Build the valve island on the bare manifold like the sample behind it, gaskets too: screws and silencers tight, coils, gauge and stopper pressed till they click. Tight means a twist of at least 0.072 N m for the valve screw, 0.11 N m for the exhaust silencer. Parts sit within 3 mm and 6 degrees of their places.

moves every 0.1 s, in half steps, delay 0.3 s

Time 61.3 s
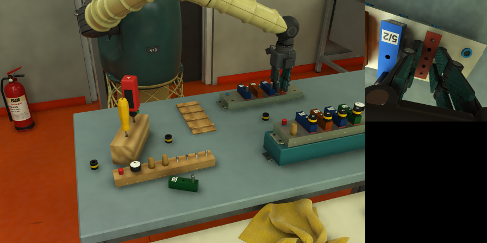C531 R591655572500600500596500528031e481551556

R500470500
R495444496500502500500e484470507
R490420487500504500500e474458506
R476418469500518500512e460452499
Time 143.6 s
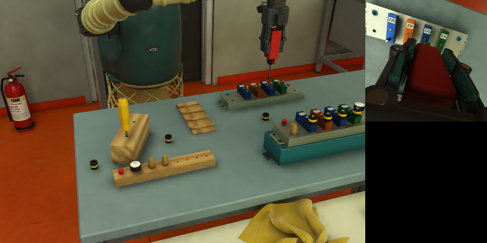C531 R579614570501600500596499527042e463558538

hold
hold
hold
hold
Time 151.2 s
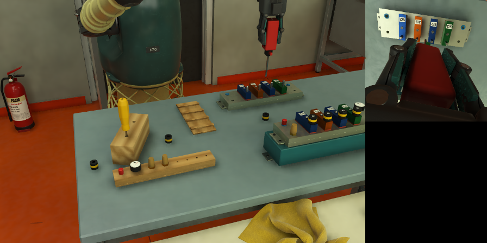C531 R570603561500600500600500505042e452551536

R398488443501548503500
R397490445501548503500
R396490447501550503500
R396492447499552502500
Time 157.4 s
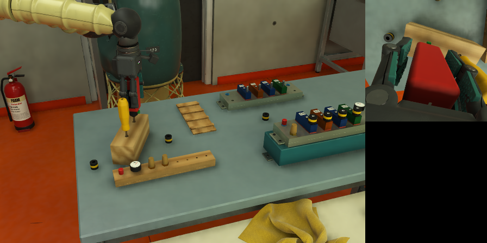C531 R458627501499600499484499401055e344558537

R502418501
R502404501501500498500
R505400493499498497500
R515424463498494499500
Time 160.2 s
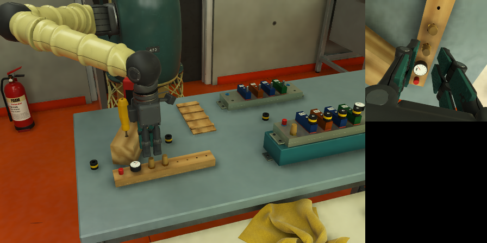C531 R474641456500600500529500404032e373572521

R500544500
R499536502
R499524502
R500512500
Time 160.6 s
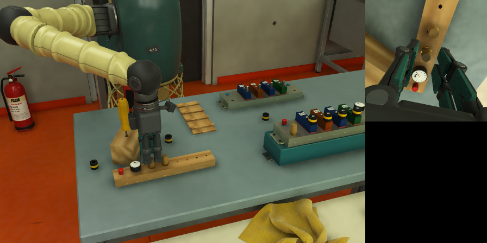C531 R474650455500600500529500404032e373575520

R502506501
R502502501
hold
R500500500500500500468
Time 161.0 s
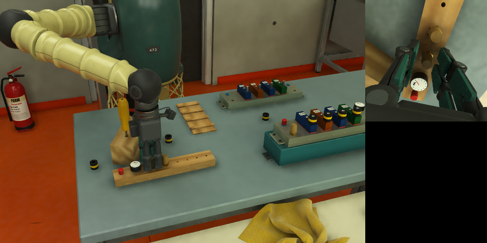C531 R474653456500600500529500404032e373577519

hold
hold
hold
hold
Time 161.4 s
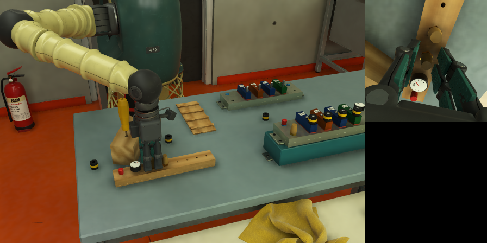C531 R474654455500600500529500404018e373577519

hold
R502482501
R503460503
R508436512500498500500
R518426525500494500500
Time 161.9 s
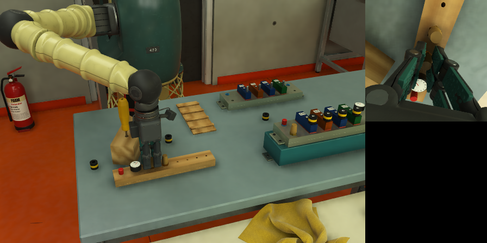C531 R474653455500600500529500404013e373577519

R538444550500482500500e507478505
R556470575500472500500
R564494587501466503500
R567502590502460501500
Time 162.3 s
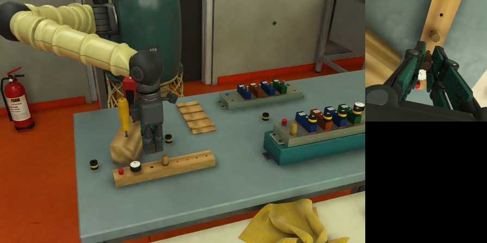C531 R478639461501600500535499407013e373571521

R567506590500456500500
R563508589501454498500
R564510587503452499500
R564512587502452501500
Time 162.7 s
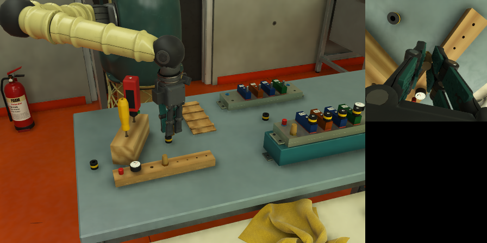C531 R492639480500600499560500420013e378569520

R566512587500450500500
R566512587500450500500
R565512589503448499500e551512491
R565512589503448499500e553514492
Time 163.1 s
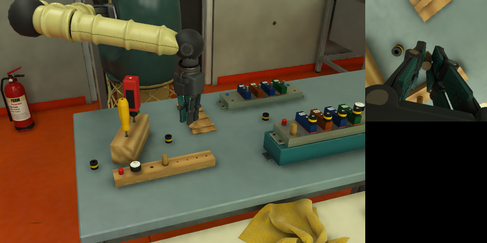C531 R505641499500600499585500447013e387568519

R564510587500450500500e561510495
R564510587500452500500
R565510589501454498500
R564508587501456498500
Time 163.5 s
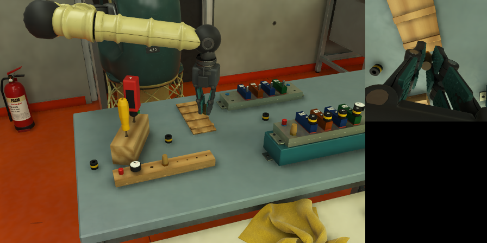C531 R519644518500600500599500483013e399570518

R564508587500460500500
R560508585500464500500
R553508576500470500500
R544506561501478498500
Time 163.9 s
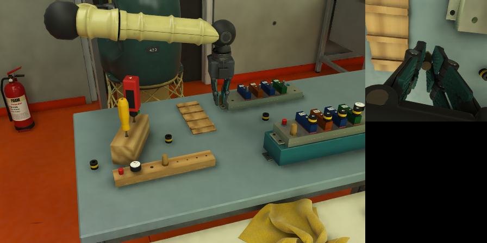C531 R533646537500600500599500516013e415571518

R532504543503488499500
R523504529
R512502513
hold
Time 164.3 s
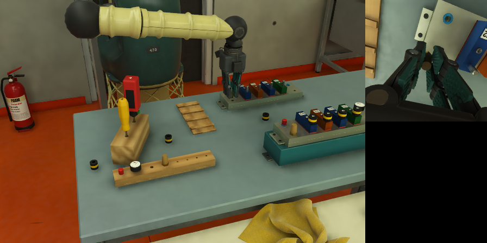C531 R542648550500600500595500532013e427571520

hold
hold
hold
hold
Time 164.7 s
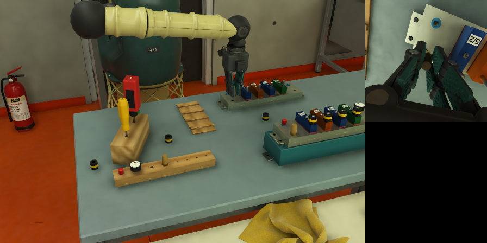C531 R544648552500600500595500532013e429572520

R497510501
R497522501
R500522500
R500514500
R500508500
R500506500498504499500
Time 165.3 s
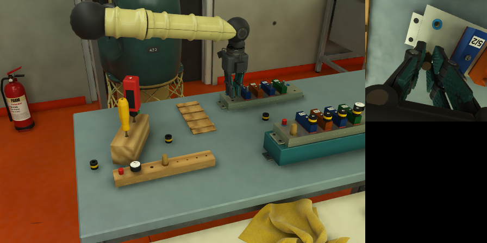C531 R543651552500600501595500532013e429573520

R500506500500532500500
R500506500500562500500
R500506500500586500500
R500506500500600500500e506482507
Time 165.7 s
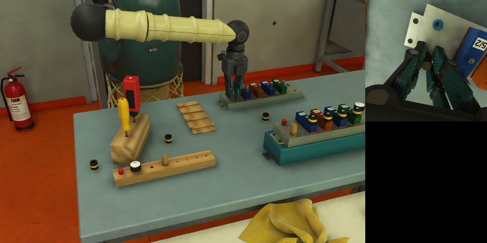C531 R543652552500600500596500529013e429573520

R500506500500604500500
R500506500500604500500
R500506500499604502500
R500506500500606500500
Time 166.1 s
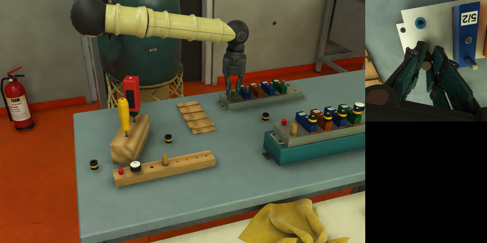C531 R543652552500600500594500465013e429568521

R500506500500606500500
R500506500500608500500
R502506501500610500500
R502506501502610501500
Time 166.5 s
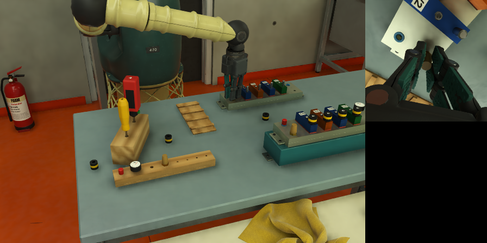C531 R543652552501600500542500409013e431560524

R502506501502610501500
R502506501500610500500
R502504501499610502500
R502504501499610502500
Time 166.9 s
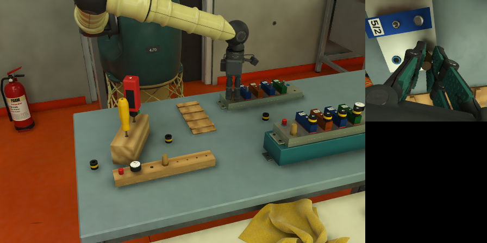C531 R543652552500600500464500407013e433552528

R502504501500610500500
R502504501500612500500
R502504501500614500500
R502504501500614500500
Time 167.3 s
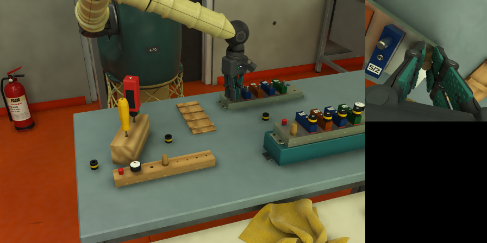C531 R543652552500600500407500462013e436542535

R502504501500612500500
R502504501500598500500
R502504501499578502500
R502504501499550502500
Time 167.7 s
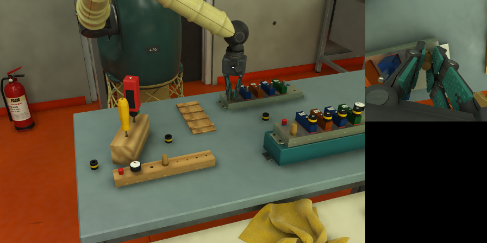C531 R543652552500600500410500543013e441530544

R502504501500528500511
R502504501500512500500
hold
hold
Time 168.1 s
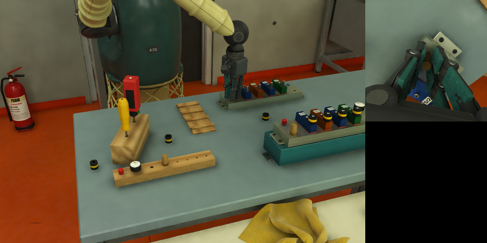C531 R543652552500600500442500581014e445525551

R500498500500494500500
R500498500500468500500
R500496500500436500500
R498498499500408500500
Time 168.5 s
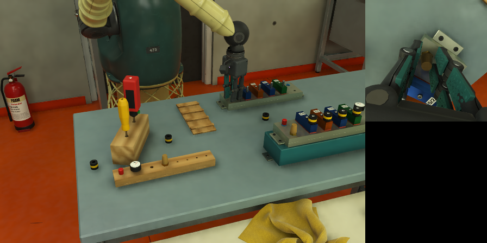C531 R543653552500600500444500583024e445525551

R500500500500392500500
R500500500500386500500
R502500501500386500500
R500500500500386500500
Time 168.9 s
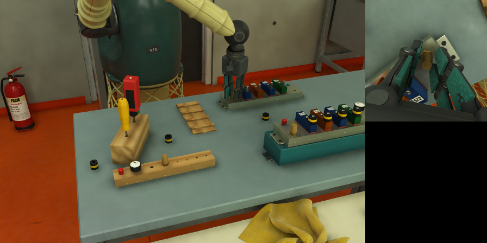C531 R543652552500600500410500543024e440534541

R500502500500388500500
R500502500500390500500
R499500502500392500500
R499500502500392500500
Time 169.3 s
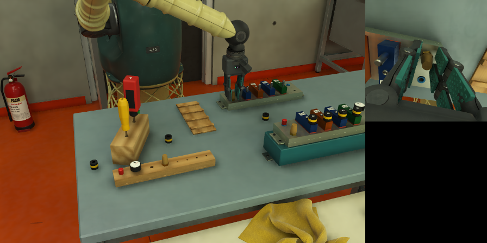C531 R543652552500600500408500461024e435545532

R500502500500390500500
R502502501500392500500
R500500500500392500500
R500500500500396500500
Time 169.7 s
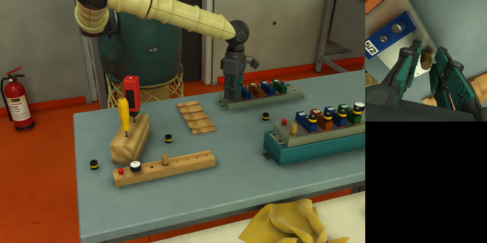C531 R543652552500600500465500406024e432555527

R500500500500396500500
R501502503500394500500
R502500501500394500500
R500500500500396500500
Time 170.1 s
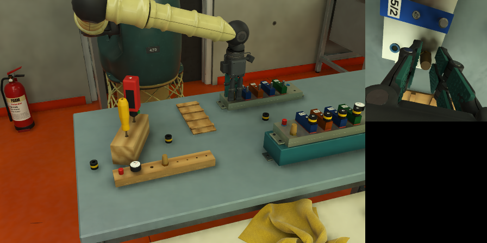C531 R543652552500600500543500410024e430564523

R498500499500396500500
R500502500500396500500
R500500500500396500500
R499500502500394500500
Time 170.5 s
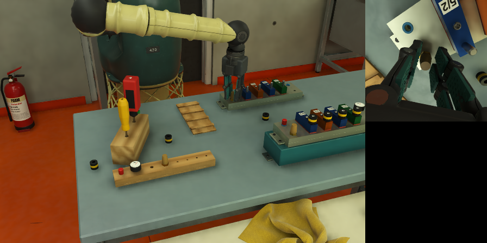C531 R543652552500600500594500467024e429570520

R499500502500394500500
R502500501500396500500
R502502501500396500500
R500500500500394500500
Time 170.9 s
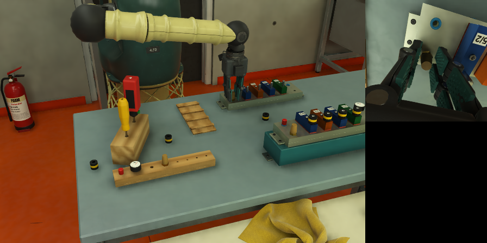C531 R543652552500600500590500543024e428576519

R500500500500400500500e496524494
R500500500500414500500
R500500500500432500500
R501500503498458499500
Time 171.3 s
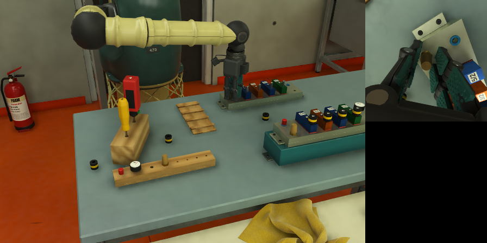C531 R543652552500600500534500594024e428581518

R501500503498478499476
R500500500500490500500
hold
hold
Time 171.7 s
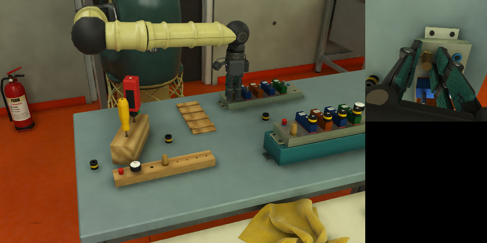C531 R543652552500600500492500600024e428583517

hold
hold
hold
hold
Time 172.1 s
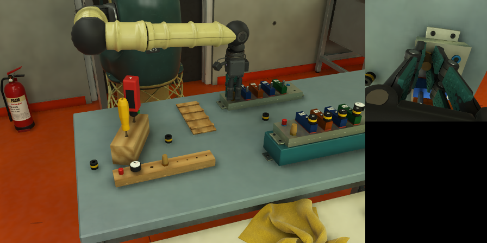C531 R543652552500600500489500599013e428583517

R500502500
hold
R498502499
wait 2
R498502499500534500500
R500502500500568500500e499490502
R500502500500588500500
R500502500500600500500
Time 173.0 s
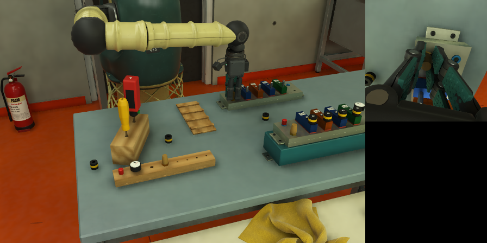C531 R543652552500600500498500600013e428582517

R498502499499606502500e498480504
R498502499500606500500
R498502499500606500500
R500502500499606502500
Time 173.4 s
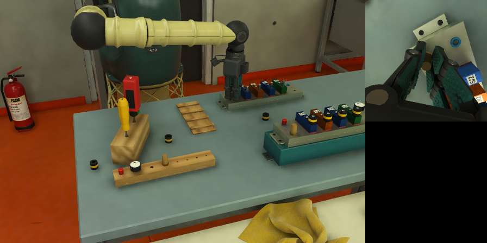C531 R543652552500600500564500577013e428578518

R500502500501606503500
R500502500500606500500
R498502499500606500500
R498502499500606500500e503476508
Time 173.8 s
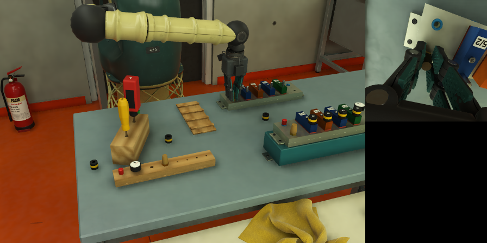C531 R543652552500600500599500510013e429573520

R498502499500606500500
R500502500500606500500
R500502500499604502500
R500502500500604500500
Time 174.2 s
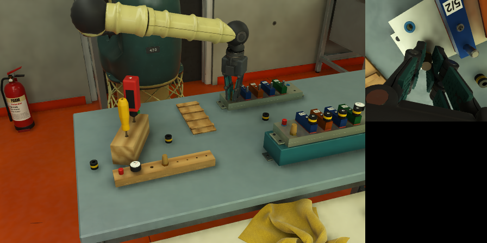C531 R543652552501600500577500437013e429567522

R500500500500604500500
R500500500502604501500
R500500500500604500500
R500500500499606502500
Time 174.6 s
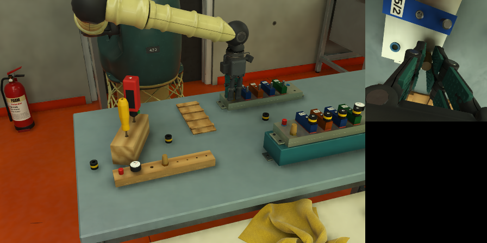C531 R543652552500600500510500401013e431559525

R500500500499608502500
R500500500500610500500
R500500500500610500500
R500500500499610502500
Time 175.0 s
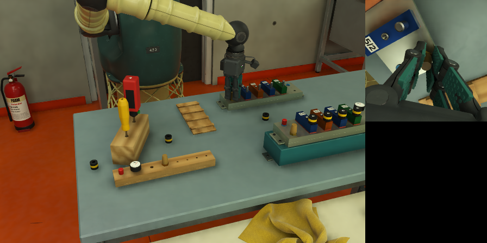C531 R543653552500600500437500423013e433550529

R500500500499610502500
R500500500500610500500
R500500500500610500500
R500500500499610502500
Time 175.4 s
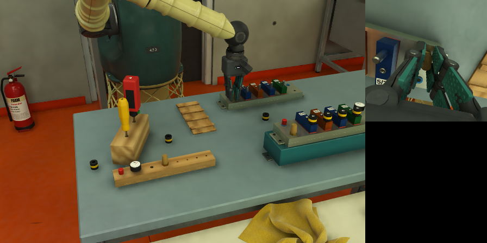C531 R543653552500600500400500494013e437540536

R500500500499594502500
R500500500499574502500
R500498500500548500500
R500498500500526500511
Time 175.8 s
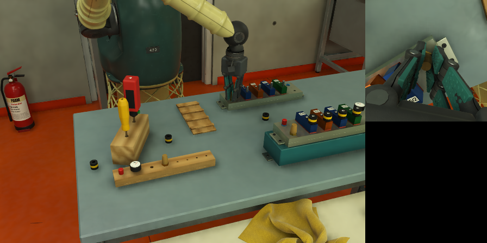C531 R543653552500600500425500566013e442529546

R500498500499510502500
hold
hold
R500500500500492500500
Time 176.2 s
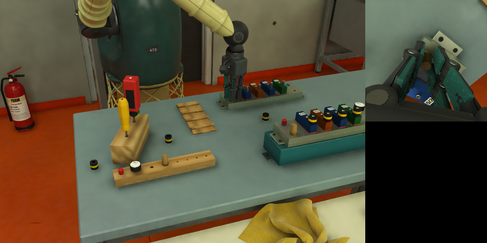C531 R543653552500600500443500582025e444526549

R500500500500464500500
R500500500500432500500
R500500500502406501500
R500502500500392500500
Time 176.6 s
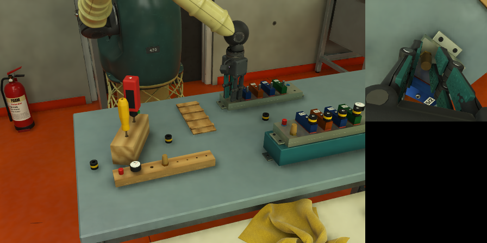C531 R543653552500600499434500575024e443527548

R500502500500390500500
R500500500500390500500
R500500500500390500500
R500502500500392500500
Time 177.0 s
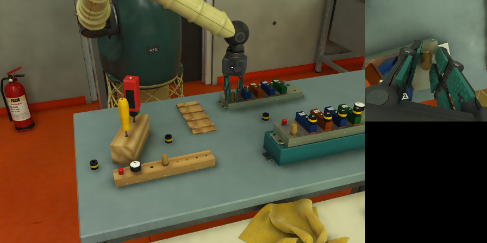C531 R543653552500600500400500509024e438538538

R499502502500390500500
R500500500500390500500
R500500500500392500500
R500502500500394500500
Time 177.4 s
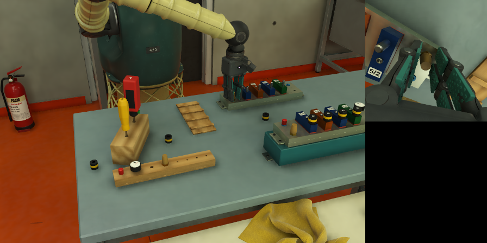C531 R543653552500600500425500433024e434549530

R500502500500396500500
R500500500500396500500
R499500502500394500500
R501500503500394500500
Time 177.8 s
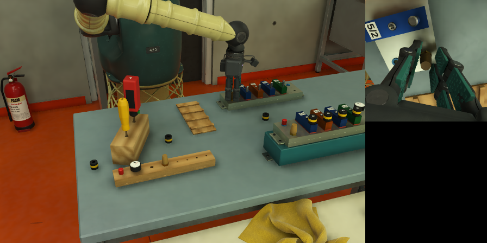C531 R543653552500600500495500400024e431558525

R502502501500394500500
R500500500500396500500
R500500500500396500500
R500500500500394500500
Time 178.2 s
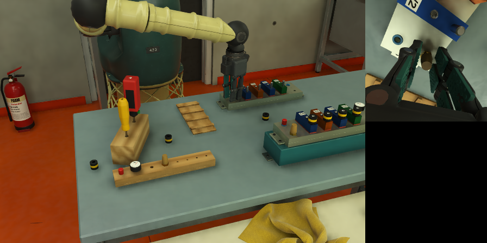C531 R543653552500600500568500426024e430566522

R500502500500394500500
R500500500500396500500
R499500502500396500500
R502500501500396500500
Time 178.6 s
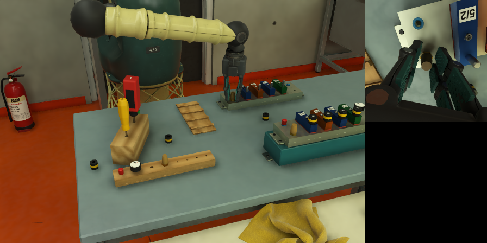C531 R543653552500600500600500495024e429572520

R502500501500396500500e499528493
R500500500500394500500
R500500500498394499500
R499502502500398500500
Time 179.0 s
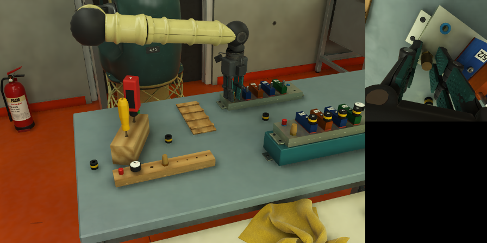C531 R543653552500600500575500567024e428578518

R499500502500412500500
R500498500500430500500e502520496
R500500500500456500500
R500502500500476500476
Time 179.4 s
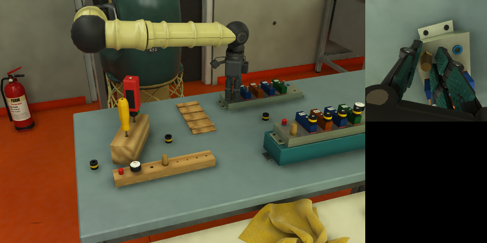C531 R543653552500600500510500599024e428582517

hold
hold
R500500500500500500500
hold
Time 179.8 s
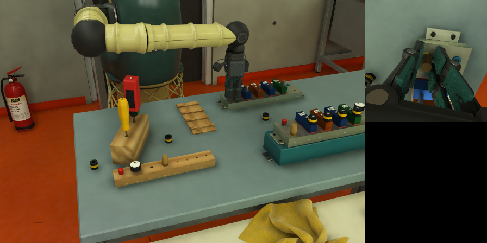C531 R543653552500600500488500599014e428585517

hold
R500500500500534500500
R500500500500568500500
R500500500499588502500
R500500500499600502500
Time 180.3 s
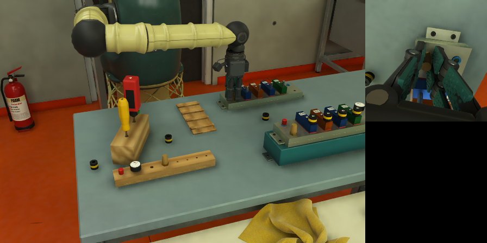C531 R543653552500600500490500600014e428584517

R498500499500604500500
R498500499500606500500e502482505
R498500499499606502500
R500500500499606502500
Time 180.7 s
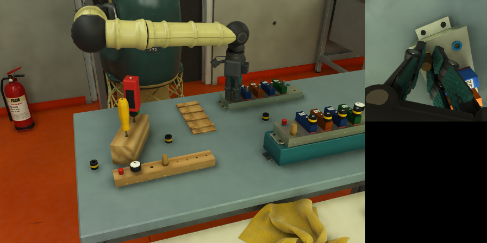C531 R543653552500600500555500584013e428579518

R500500500499604502500
R500500500500604500500
R498500499500606500500
R498500499499604502500
